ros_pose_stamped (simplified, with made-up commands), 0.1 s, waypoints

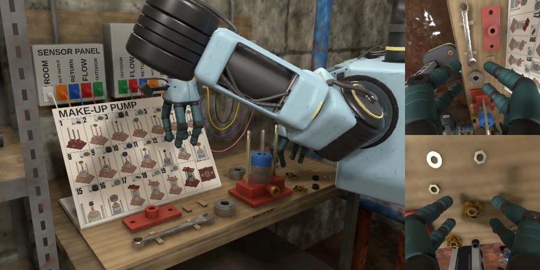R 389 -240 66, 0 0 -100, -37 -93 0, 52, tips 19 -34 131, 19 34 131, -19 34 131, -19 -34 131. L 423 212 236, 0 0 -100, 93 -37 0, 29, tips 19 23 131, 19 -23 131, -19 -23 131, -19 23 131. Base. Camera -110 757 464, 63 -73 -28, -76 -65 0
right_pose: {position: {x: 0.3891, y: -0.2396, z: 0.0660}, orientation: {x: 0.982, y: -0.186, z: -0.001, w: 0.002}}
right_gripper: {position: 0.0519}
right_thumb: {thumb_x: 0.0189, thumb_y: -0.0343, thumb_z: 0.1309}
right_index: {index_x: 0.0186, index_y: 0.0338, index_z: 0.1305}
right_middle: {middle_x: -0.0186, middle_y: 0.0341, middle_z: 0.1307}
right_ring: {ring_x: -0.0186, ring_y: -0.0341, ring_z: 0.1309}
left_pose: {position: {x: 0.4232, y: 0.2116, z: 0.2359}, orientation: {x: -0.827, y: -0.562, z: -0.002, w: 0.001}}
left_gripper: {position: 0.0292}
left_thumb: {thumb_x: 0.0186, thumb_y: 0.0229, thumb_z: 0.1310}
left_index: {index_x: 0.0186, index_y: -0.0225, index_z: 0.1312}
left_middle: {middle_x: -0.0186, middle_y: -0.0225, middle_z: 0.1311}
left_ring: {ring_x: -0.0186, ring_y: 0.0230, ring_z: 0.1313}
base: {forward: 0.0000, left: 0.0000, turn_left: 0.000}

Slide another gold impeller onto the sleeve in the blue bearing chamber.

right_pose: {position: {x: 0.3898, y: -0.2388, z: 0.0575}, orientation: {x: 0.983, y: -0.186, z: 0.001, w: 0.004}}
right_gripper: {position: 0.0388}
right_thumb: {thumb_x: 0.0189, thumb_y: -0.0273, thumb_z: 0.1299}
right_index: {index_x: 0.0186, index_y: 0.0228, index_z: 0.1295}
right_middle: {middle_x: -0.0186, middle_y: 0.0231, middle_z: 0.1297}
right_ring: {ring_x: -0.0186, ring_y: -0.0231, ring_z: 0.1299}
left_pose: {position: {x: 0.4232, y: 0.2115, z: 0.2359}, orientation: {x: -0.827, y: -0.562, z: -0.002, w: 0.001}}
left_gripper: {position: 0.0294}
left_index: {index_x: 0.0186, index_y: -0.0231, index_z: 0.1311}
left_middle: {middle_x: -0.0186, middle_y: -0.0222, middle_z: 0.1305}
left_ring: {ring_x: -0.0186, ring_y: 0.0233, ring_z: 0.1315}
base: {forward: 0.0003, left: 0.0002, turn_left: 0.000}
